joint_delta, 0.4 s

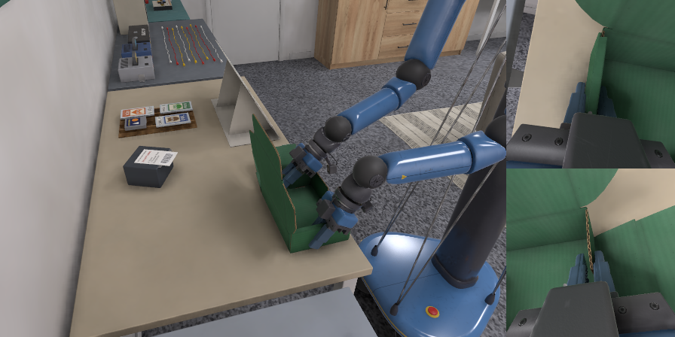R joints -20 10 70 -21 -35 29, 624 -65 838, 74 5 -67, 6 -100 -1, 14. L joints -7 12 73 -3 -53 9, 614 162 824, 52 -1 -85, 1 -100 3, 18. Torso joints 762. Base. Camera 902 725 1492, -19 -79 -58, -97 24 -1

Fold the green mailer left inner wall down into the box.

R501503493499504502500 L499502487494526504497 B500500500
